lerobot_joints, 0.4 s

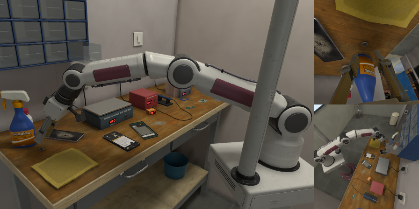R joints -77 65 38 -5 46 10, 226 829 919, 18 50 -85, -94 34 0, 38. Camera -583 601 1354, 90 -22 -37, -21 -98 5
{"j1.pos": -77.4, "j2.pos": 64.7, "j3.pos": 38.0, "j4.pos": -5.5, "j5.pos": 45.7, "j6.pos": 10.0, "grip.pos": 26}

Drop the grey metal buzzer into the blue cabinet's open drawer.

{"j1.pos": -77.1, "j2.pos": 67.0, "j3.pos": 36.1, "j4.pos": -5.3, "j5.pos": 45.3, "j6.pos": 9.7, "grip.pos": 26}
